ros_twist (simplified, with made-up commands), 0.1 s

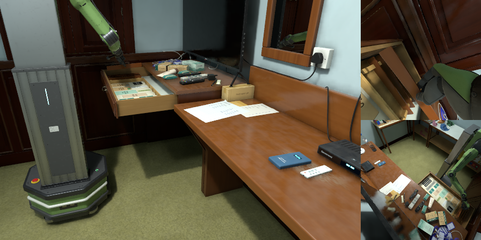R 470 -479 829, 21 -50 -84, 98 12 17, 0, tips 14 39 124, 25 52 126, 6 54 125, -10 42 57. Base. Camera -1605 -259 1226, 87 -29 -39, -32 -95 0

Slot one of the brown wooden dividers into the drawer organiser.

twist: {linear: {x: -0.025, y: 0.014, z: 0.136}, angular: {x: -0.04, y: 0.03, z: -0.03}}
gripper: {position: 0.000}
thumb: {thumb_x: 0.000, thumb_y: 0.000, thumb_z: 0.000}
index: {index_x: 0.000, index_y: 0.000, index_z: 0.000}
middle: {middle_x: 0.000, middle_y: 0.000, middle_z: 0.000}
ring: {ring_x: 0.000, ring_y: 0.000, ring_z: 0.000}
cmd_vel: {linear: {x: 0.000, y: 0.000}, angular: {z: 0.00}}
